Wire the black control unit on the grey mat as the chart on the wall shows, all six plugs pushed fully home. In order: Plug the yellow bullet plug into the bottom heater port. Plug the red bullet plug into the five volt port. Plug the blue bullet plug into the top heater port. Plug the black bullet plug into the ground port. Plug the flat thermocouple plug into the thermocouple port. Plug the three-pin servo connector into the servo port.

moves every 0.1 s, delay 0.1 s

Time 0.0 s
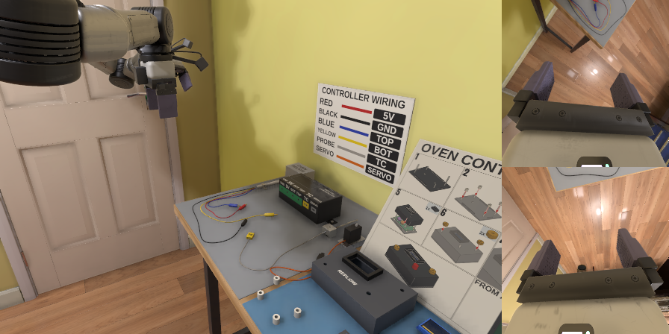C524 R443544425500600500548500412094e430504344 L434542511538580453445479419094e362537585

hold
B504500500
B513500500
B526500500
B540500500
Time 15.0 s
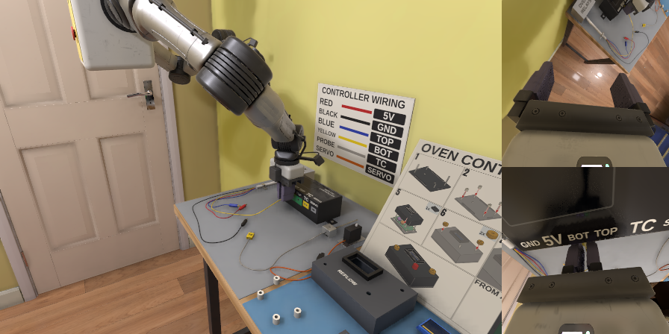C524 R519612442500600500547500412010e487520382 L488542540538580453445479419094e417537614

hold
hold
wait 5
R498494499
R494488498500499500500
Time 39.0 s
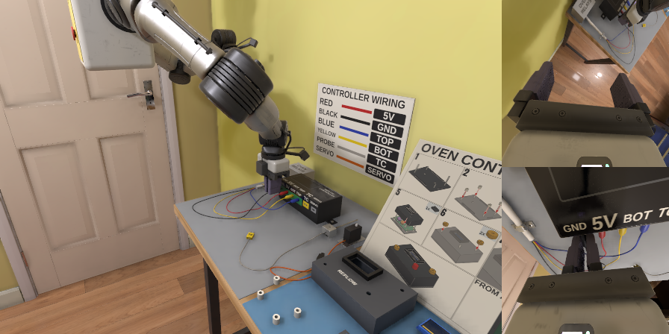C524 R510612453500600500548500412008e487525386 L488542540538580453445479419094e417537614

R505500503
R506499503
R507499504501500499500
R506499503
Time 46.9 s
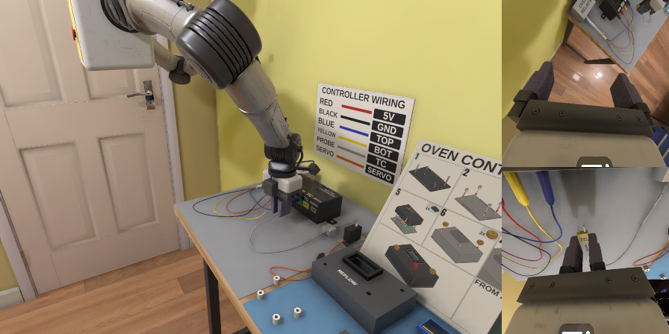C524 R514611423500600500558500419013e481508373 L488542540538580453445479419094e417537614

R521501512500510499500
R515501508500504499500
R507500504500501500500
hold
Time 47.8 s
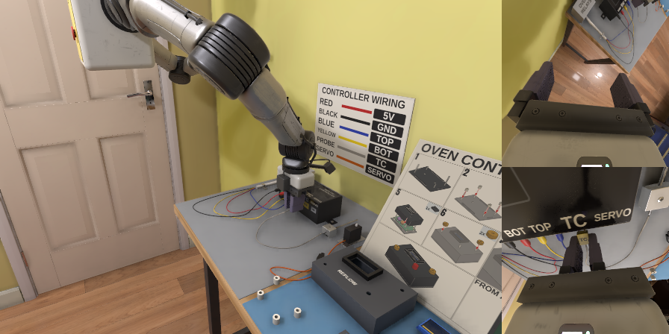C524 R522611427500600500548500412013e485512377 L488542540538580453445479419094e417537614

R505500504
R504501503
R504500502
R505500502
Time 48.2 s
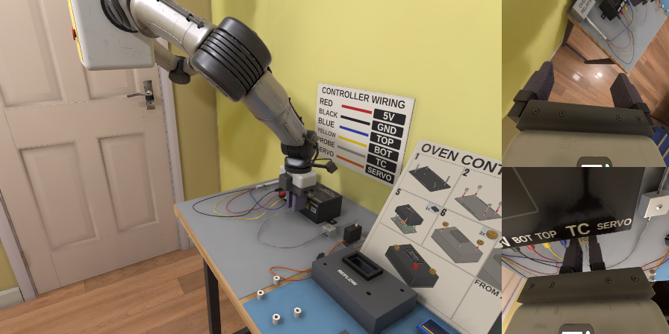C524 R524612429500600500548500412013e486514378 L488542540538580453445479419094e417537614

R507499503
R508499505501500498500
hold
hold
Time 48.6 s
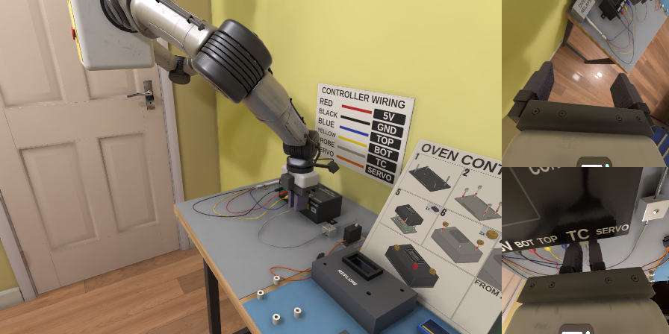C524 R525612429500600500547500412013e486514379 L488542540538580453445479419094e417537614

hold
R507498505
R509497506502500498500
R511497507
R511496508
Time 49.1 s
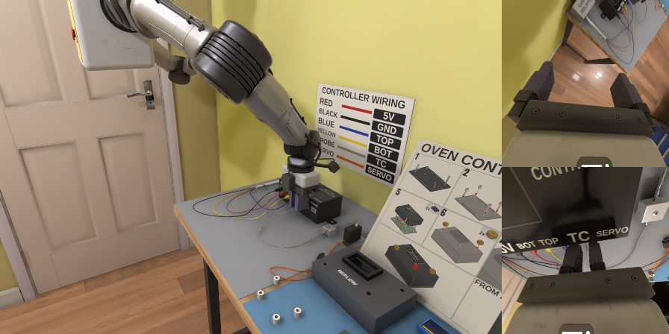C524 R526612430500600500547500412013e486515379 L488542540538580453445479419094e417537614

R511496507502500497500
hold
hold
R512496508
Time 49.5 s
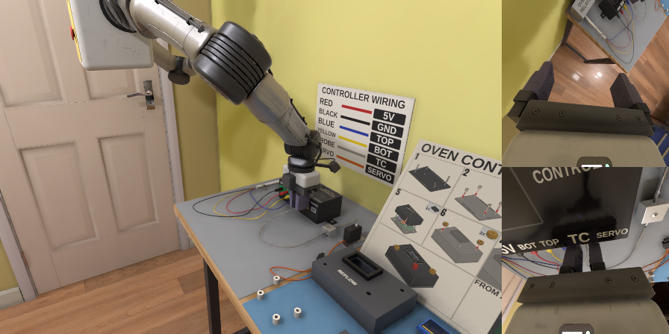C524 R526612430500600500547500412013e486515380 L488542540538580453445479419094e417537614

R512496508502500497500
R508498505501500498500
R503499502501500499500
R500500501
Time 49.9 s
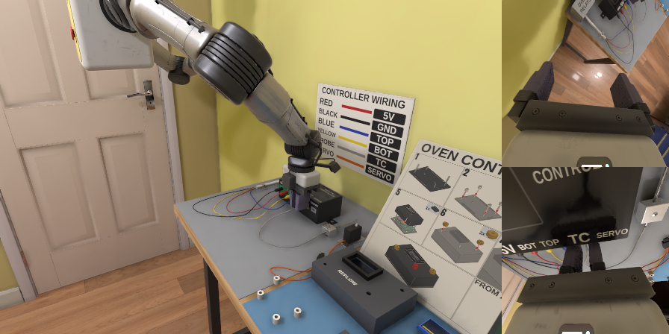C524 R526611430500600500547500412013e487515380 L488542540538580453445479419094e416537614

R499501500500500500500
R498501500
hold
hold
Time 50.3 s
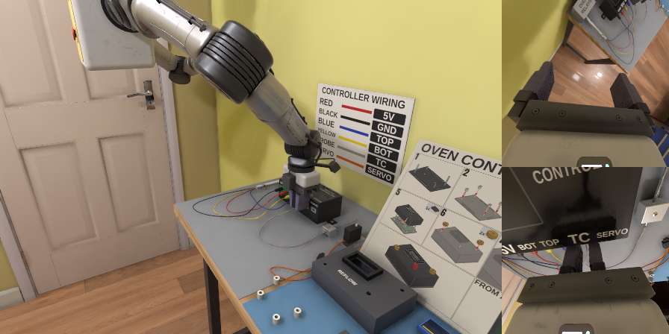C524 R526612430500600500547500412013e486515379 L488542541538580453445479419094e416537614

R500500501500500500510
R501500502501500500508
hold
hold
R501499500
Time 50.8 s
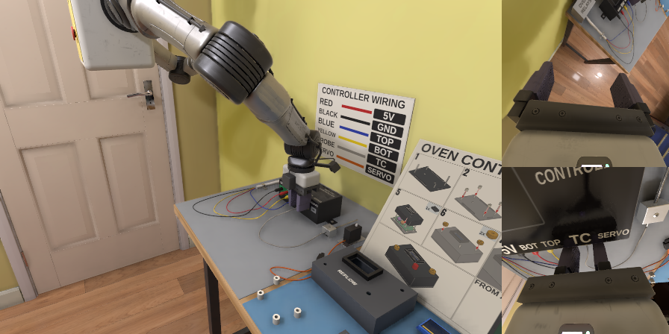C524 R526612430500600501547500412023e486515379 L488542540538580453445479419094e417537614

hold
hold
hold
R498494498
R497488496500499500503
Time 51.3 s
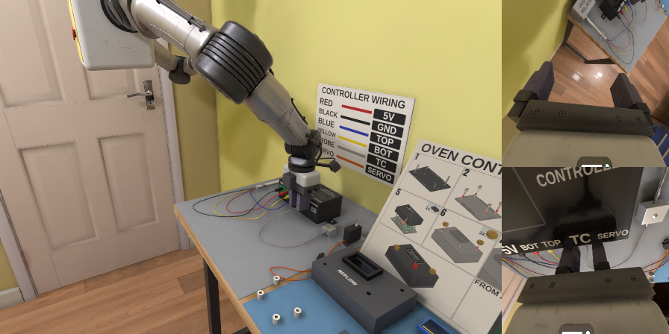C524 R527611430500600501547500412021e486515379 L488542540538580453445479419094e417537614

R500485486500498500500
R504486475500497500500
R507491461500496500500
R509497451500494500500
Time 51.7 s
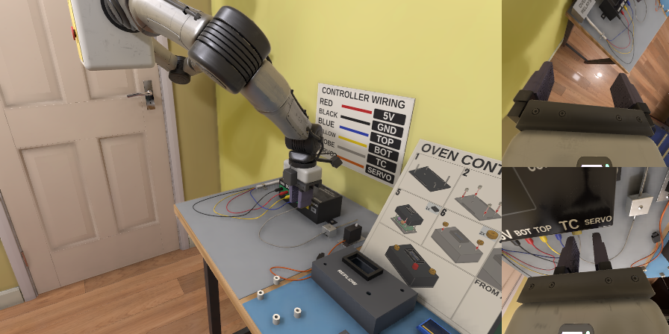C524 R527606425500600501550500413024e485509376 L488542541538580453445479419094e417537614

R509500446499494500500
R510500447499494500500
R509500452500495500500
R508500459500495500500
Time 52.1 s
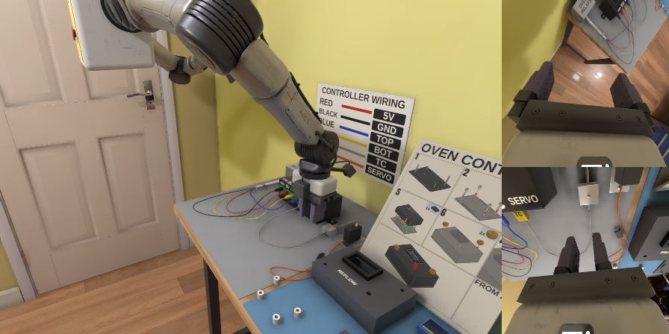C524 R530605403500600500557500418024e482501371 L488542540538580453445479419094e417537614

R506501468500496500500
R504501477500497500500
R503500488
hold
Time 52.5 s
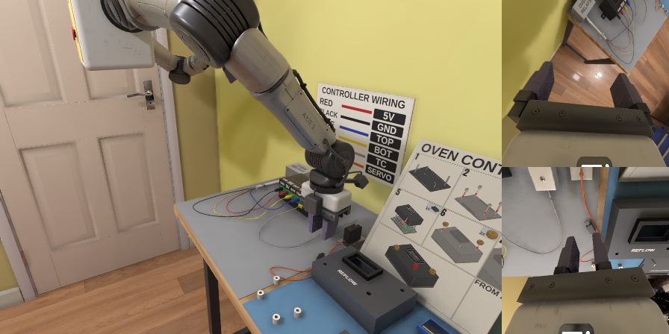C524 R533606389500600501561500421024e480499370 L488542540538580453445479419094e417537614

R500500500
hold
R499500499
R494502498
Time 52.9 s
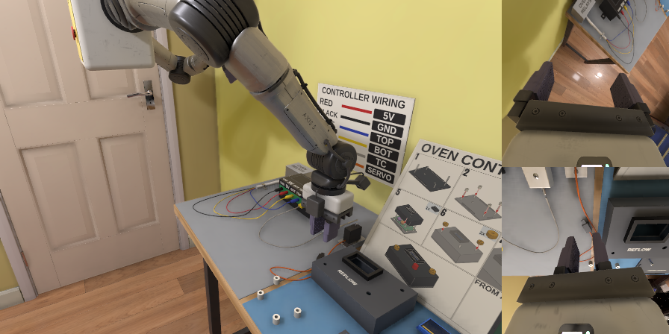C524 R533605388500600500562500421024e480499370 L488542540538580453445479419094e417537614

R489506495
R489516494500499500500
R493524494
R498527497500499500500
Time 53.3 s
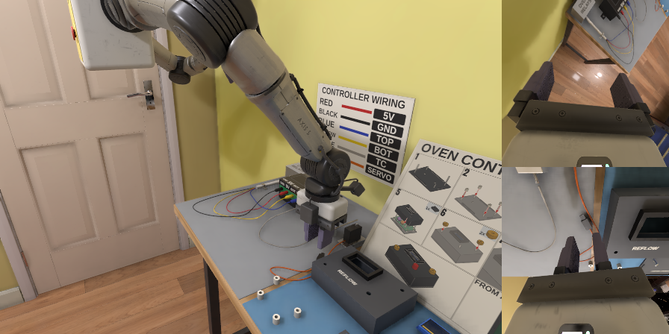C524 R529610386500600500562500422024e480499370 L488542540538580453445479419094e417537614

R500524497
R501518498
R501512498
R500506500
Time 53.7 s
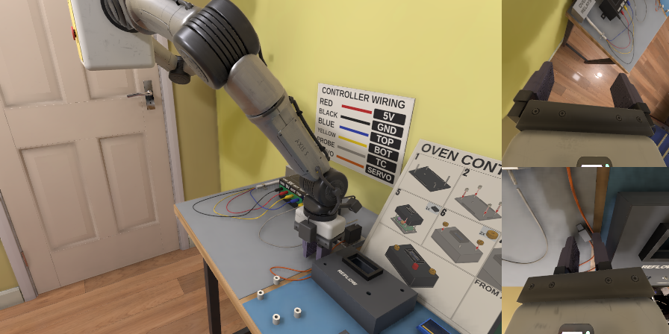C524 R529619385500600500563500422024e481507372 L488542540538580453445479419094e417537614

R499502502
hold
R499500501
hold
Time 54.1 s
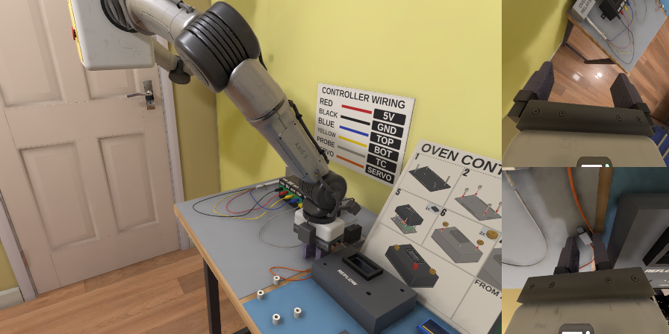C524 R529620386500600500563500422024e481509373 L488542540538580453445479419094e417537614

R500499500500500500475
hold
R500500500
hold
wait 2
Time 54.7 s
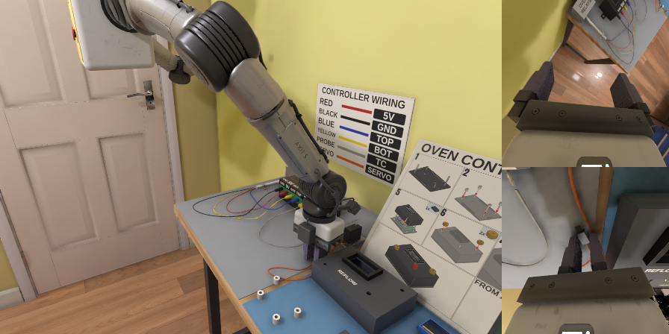C524 R529620386500600500563500422012e481509373 L488542540538580453445479419094e417537614

hold
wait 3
R499491501
R499481503
R498470509500501500500
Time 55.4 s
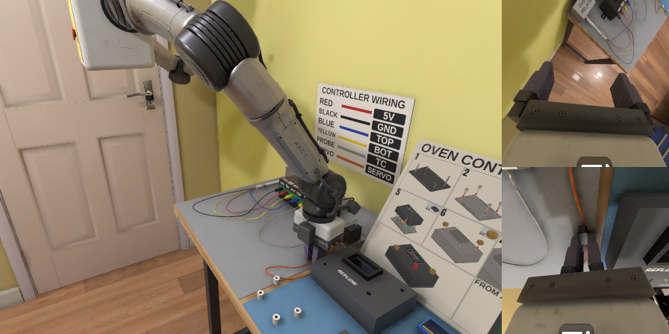C524 R529619386500600500563500422011e481508372 L488542541538580453445479419094e417537614

R496467519500503500500
R493477535500506500500
R491491548500508501500
R490500555500508501500
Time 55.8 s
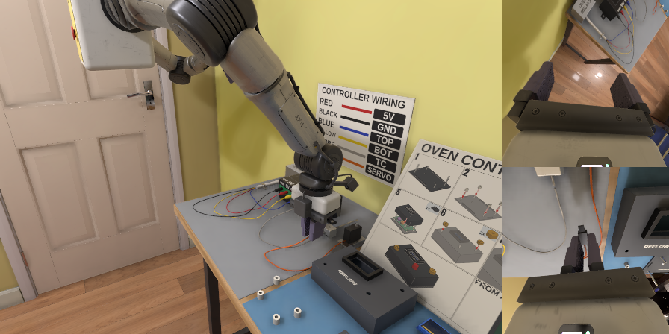C524 R527607393501600500559499419011e480498369 L488542540538580453445479419094e417537614

R492502552500507500500
R495505543501506500500e508517510
R499508533501505500500e509516511
R504509521500503500500
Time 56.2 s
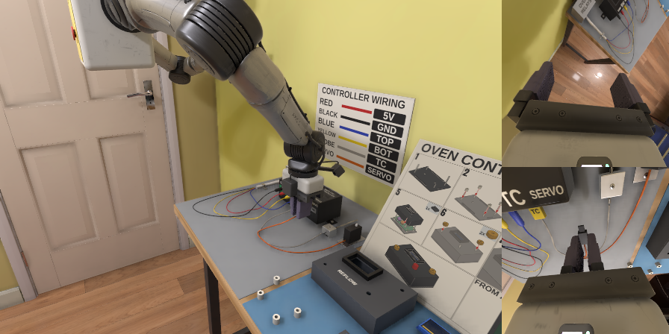C524 R524608416500600500550500413011e483506374 L488542540538580453445479419094e417537614

R506509511500502500500
R505506503
hold
hold
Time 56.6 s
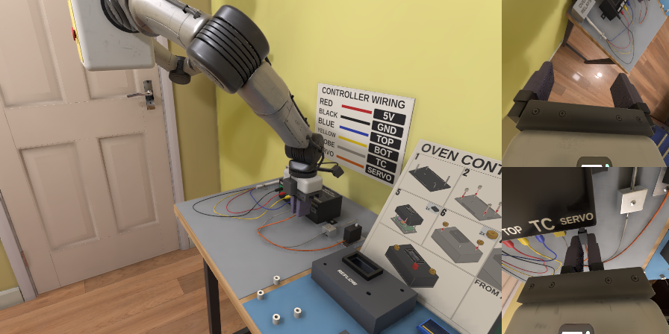C524 R526611421500600500547500412011e485510376 L488542540538580453445479419094e417537614

hold
R502500501
R504500502
R505500503
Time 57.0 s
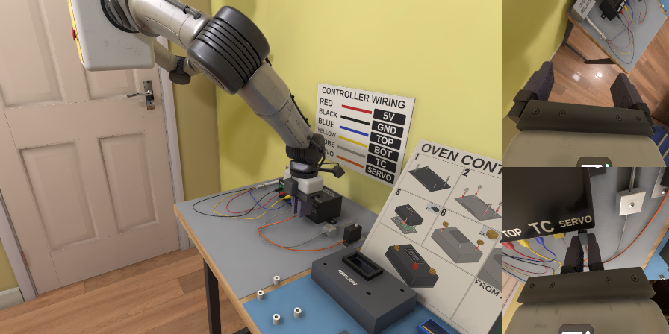C524 R527611421500600500547500412011e485510376 L488542540538580453445479419094e417537614

R505500503
R505500503
R506499503
R506499503500500499500
